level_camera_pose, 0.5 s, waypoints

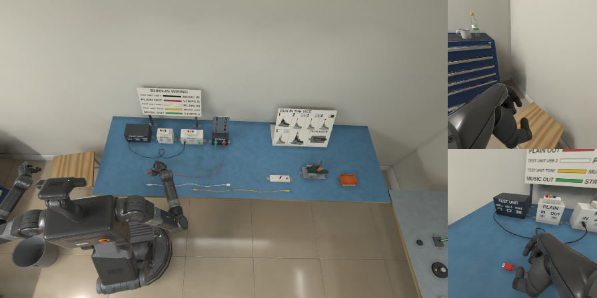R -398 1661 750, -57 82 1, 1 0 100, 13, tips 18 27 106, 17 67 108, 6 44 74, -10 40 66, -22 39 60. L -1091 1539 700, 17 77 62, 97 0 -26, 13, tips 17 -27 107, 17 -67 108, 7 -44 74, -10 -40 66, -22 -39 59. Base. Camera 1710, 5 87 49, 100 -5 0
R400915438443582501501500600013t500500500i500500500m500500500r500500500l500500500 L227885425517577562597500474013t500500500i500500500m500500500r500500500l500500500 B500500500

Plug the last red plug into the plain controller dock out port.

R394928438459591500502500600013t500499500m499500500r500500499l501500499 L227885425517577562597500474014t500501500r500499499l501500500
